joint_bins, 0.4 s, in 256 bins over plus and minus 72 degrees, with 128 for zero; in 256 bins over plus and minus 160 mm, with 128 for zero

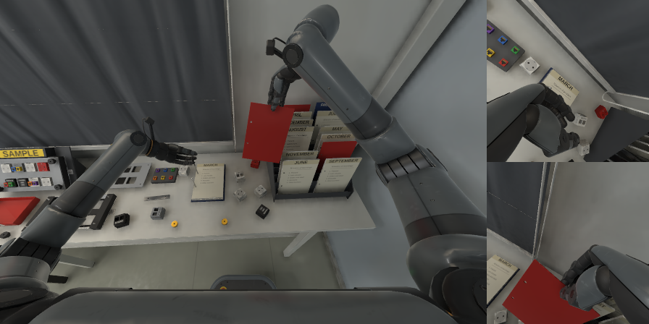R joints 59 41 -30 103 60 -101 55, 610 -99 427, -23 16 -96, 97 5 -23, 0, tips 17 42 123, 24 55 125, 6 54 124, -13 53 121. L joints 16 51 -15 101 86 -68 96, 581 209 221, 2 -97 -24, -42 -22 88, 19, tips 17 -29 124, 25 -65 125, 6 -64 125, -14 -65 121. Torso joints 722. Base. Head 0 50. Camera 127 0 721, 64 0 -77, 0 -100 0

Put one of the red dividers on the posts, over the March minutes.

124 117 121 124 126 135 138 0 128 128 128 128 128 128 128 128 128 128 128 128 121 124 128 149 112 148 116 49 128 128 128 128 128 128 128 128 128 128 128 128 128 128 128 128 128 128
